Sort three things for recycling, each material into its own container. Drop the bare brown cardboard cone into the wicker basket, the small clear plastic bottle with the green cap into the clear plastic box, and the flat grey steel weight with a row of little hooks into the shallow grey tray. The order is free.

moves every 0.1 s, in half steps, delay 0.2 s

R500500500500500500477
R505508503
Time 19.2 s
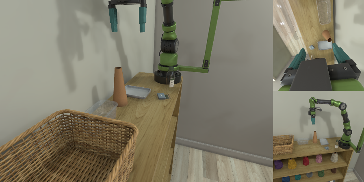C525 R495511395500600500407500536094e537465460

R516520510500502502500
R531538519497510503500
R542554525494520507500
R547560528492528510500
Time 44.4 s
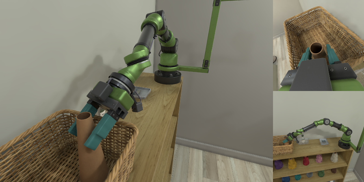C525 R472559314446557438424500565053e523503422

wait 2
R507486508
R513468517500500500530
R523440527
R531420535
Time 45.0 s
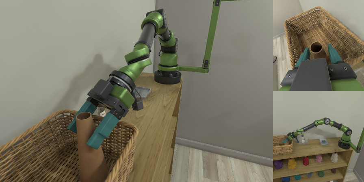C525 R473557315446557438424500565064e523502422

R535408538
R533412538
R524430530
R514454519
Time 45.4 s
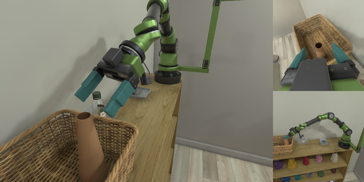C525 R479540323446557438424500565094e527488430

R506480509
hold
hold
hold
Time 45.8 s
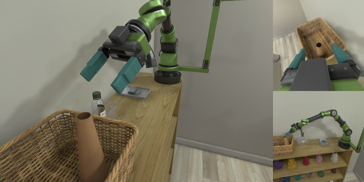C525 R482531326446557438424500565094e529481436

hold
hold
hold
hold
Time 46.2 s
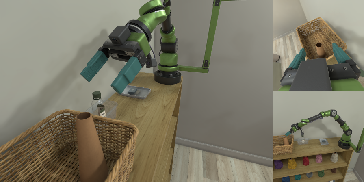C525 R482531326446557438424500565094e529481436

hold
hold
hold
hold
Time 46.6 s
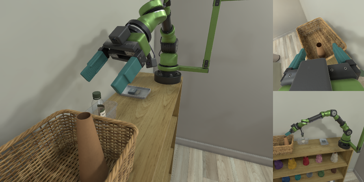C525 R482531326446557438424500565094e529481436

done
